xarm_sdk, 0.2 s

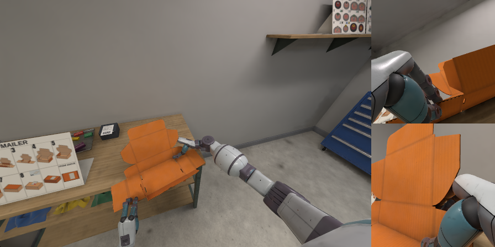R 706 -76 875, -13 80 -59, 74 47 48, 49, tips 23 25 152, 31 95 155, 6 95 154. L 469 157 851, 99 -8 -14, -14 -3 -99, 0, tips 22 -42 152, 32 -59 154, 5 -62 152. Base. Head -15 37. Camera 148 -23 1532, 77 -21 -60, -26 -97 0
right.set_servo_cartesian([705.8, -75.7, 874.8, 140.4, -40.6, 151.1])
right.set_gripper_position(350)
right.move_thumb(23.1, 25.3, 152.4)
right.move_index(30.6, 94.9, 154.5)
right.move_middle(5.9, 94.5, 154.3)
left.set_servo_cartesian([469.4, 157.2, 850.8, -97.8, -2.4, -94.5])
left.set_gripper_position(0)
left.move_thumb(22.0, -42.4, 152.3)
left.move_index(31.7, -59.2, 153.8)
left.move_middle(5.5, -62.1, 152.2)
base.move(0.0, 0.0, 0.0)
head.move(-15.1, 36.9)

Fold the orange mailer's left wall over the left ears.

right.set_servo_cartesian([709.4, -74.6, 870.8, 140.3, -40.0, 151.1])
right.set_gripper_position(407)
right.move_thumb(16.6, 17.1, 153.5)
right.move_index(29.6, 93.9, 154.5)
right.move_middle(6.0, 94.6, 154.2)
left.set_servo_cartesian([488.7, 166.6, 849.8, -97.8, -2.4, -97.5])
left.move_thumb(23.7, -65.3, 143.8)
left.move_index(28.2, -42.7, 145.9)
left.move_middle(6.3, -59.2, 150.1)
base.move(0.0, -0.2, 0.0)
